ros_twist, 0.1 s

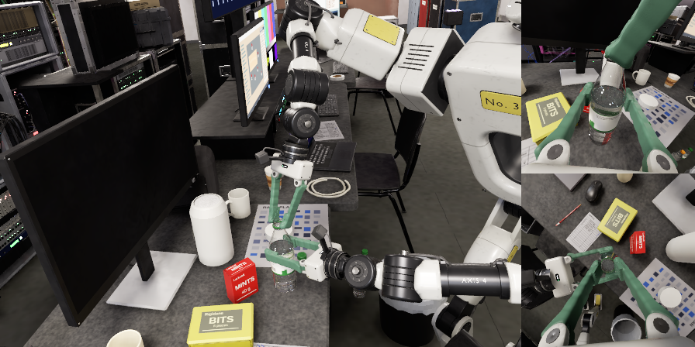R 601 -327 285, 37 5 -93, 11 -99 0, 25. L 607 -330 199, 21 -96 -18, -98 -21 0, 58. Camera 1073 339 833, -48 -75 -45, -81 58 -9

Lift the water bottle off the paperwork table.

right_twist: {linear: {x: 0.000, y: 0.000, z: 0.000}, angular: {x: 0.00, y: 0.00, z: 0.00}}
right_gripper: {position: 0.060}
left_twist: {linear: {x: 0.000, y: 0.000, z: 0.000}, angular: {x: 0.00, y: 0.00, z: 0.00}}
left_gripper: {position: 0.048}
